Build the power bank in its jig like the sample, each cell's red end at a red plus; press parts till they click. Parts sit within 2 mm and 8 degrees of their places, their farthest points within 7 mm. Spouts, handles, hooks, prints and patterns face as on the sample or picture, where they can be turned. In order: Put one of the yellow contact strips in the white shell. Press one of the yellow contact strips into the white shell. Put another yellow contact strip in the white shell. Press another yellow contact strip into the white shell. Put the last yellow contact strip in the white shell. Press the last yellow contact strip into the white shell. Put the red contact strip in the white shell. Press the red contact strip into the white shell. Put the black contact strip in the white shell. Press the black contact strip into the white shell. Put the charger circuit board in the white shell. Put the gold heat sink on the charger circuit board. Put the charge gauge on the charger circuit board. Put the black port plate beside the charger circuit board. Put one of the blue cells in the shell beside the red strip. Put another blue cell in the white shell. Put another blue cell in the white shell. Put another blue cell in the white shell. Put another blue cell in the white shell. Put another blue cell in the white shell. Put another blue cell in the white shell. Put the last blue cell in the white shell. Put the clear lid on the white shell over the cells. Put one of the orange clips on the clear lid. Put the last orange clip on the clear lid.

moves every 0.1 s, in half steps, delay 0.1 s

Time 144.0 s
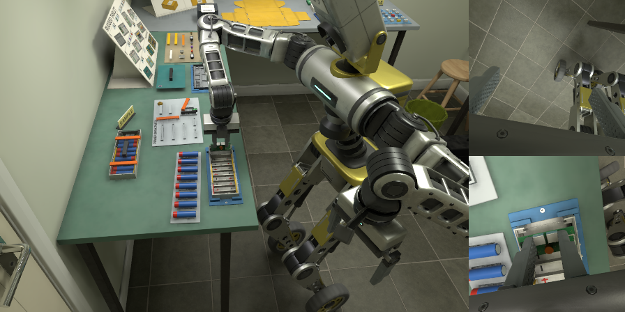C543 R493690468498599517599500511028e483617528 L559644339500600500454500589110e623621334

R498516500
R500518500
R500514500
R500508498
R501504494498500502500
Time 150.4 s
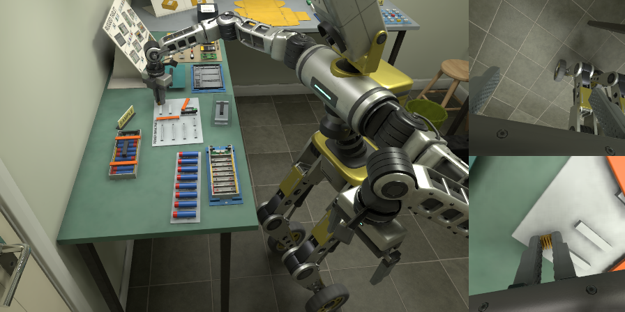C543 R431697540500600501586500449014e498624556 L559644339500600500454500589110e623621334

R500476500
R502456498500498500500
R509444489498490500500
R535454462498466500500
R562474433500440500500
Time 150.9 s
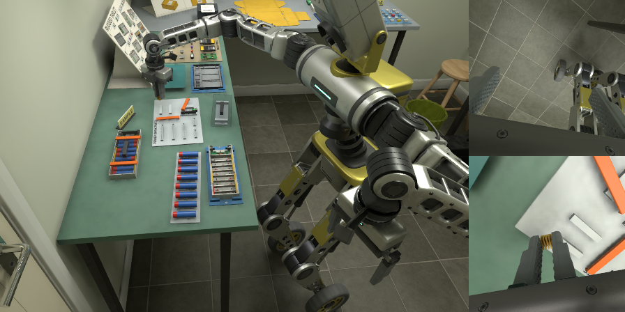C543 R431688539500600500588500452014e500622558 L559644339500600500454500589110e623621334

R578490417500426500500
R583498413500422498500
R583502413500420498500
R583504411500420498500e502496500
R583504411500420498500e493492493
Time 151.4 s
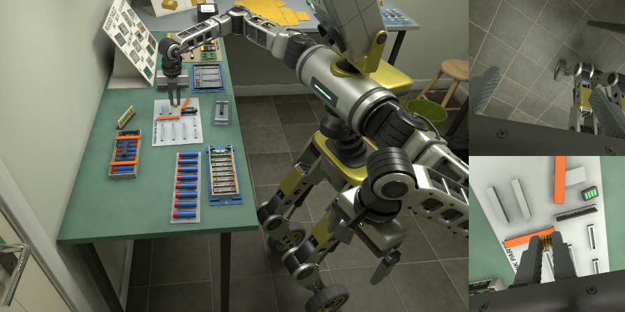C543 R451685517499600500599501517014e506622563 L559644339500600500454500589110e623621334

R583502409498420498500e484490484
R583502411498420498500e477492477
R583502411500420498500
R583502411500422498500
R583504411498422498500
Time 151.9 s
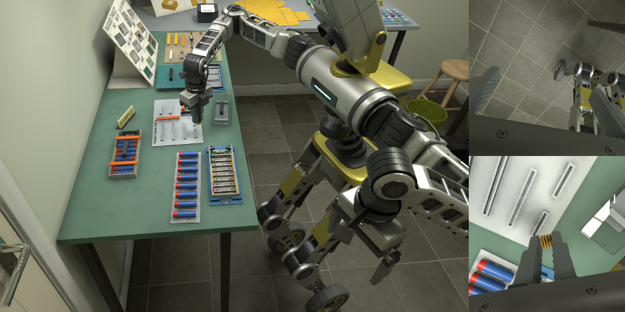C543 R476685490499600501553500585014e499619556 L559644339500600500454500589110e623621334

R583508413498424498500
R578510417500430500500
R565514431500446500500
R546516449498464498500e470498444
R523510475498484498500
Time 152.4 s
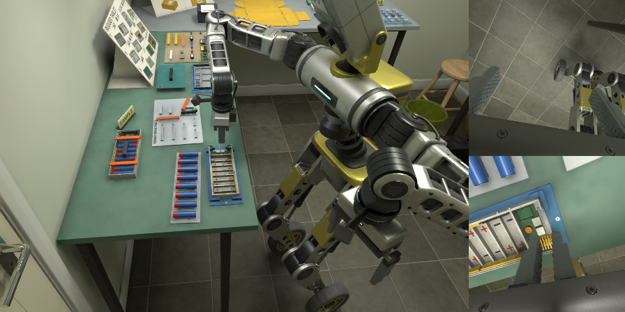C543 R495688470499600501497499600014e488618540 L559644339500600500454500589110e623621334

R507502493
R500500500500500500500
hold
R500502500
R500506500
R500510498
